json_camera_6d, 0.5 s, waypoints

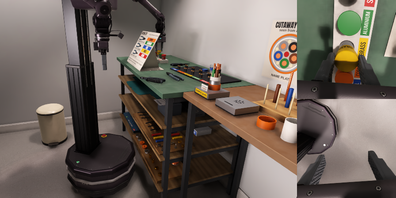R -218 -164 1012, -1 94 35, 22 34 -91, 75. L 97 -452 1899, -1 94 35, -95 10 -31, 40. Base. Camera 1187, 2 -94 -35
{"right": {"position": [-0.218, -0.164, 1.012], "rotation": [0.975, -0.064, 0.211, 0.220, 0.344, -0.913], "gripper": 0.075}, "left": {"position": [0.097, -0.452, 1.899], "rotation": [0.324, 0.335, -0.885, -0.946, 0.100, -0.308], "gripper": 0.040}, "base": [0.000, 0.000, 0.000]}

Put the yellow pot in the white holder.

{"right": {"position": [-0.218, -0.164, 1.012], "rotation": [0.975, -0.065, 0.211, 0.221, 0.344, -0.913], "gripper": 0.075}, "left": {"position": [0.097, -0.445, 1.901], "rotation": [0.324, 0.335, -0.885, -0.946, 0.100, -0.308], "gripper": 0.030}, "base": [0.000, 0.000, 0.000]}
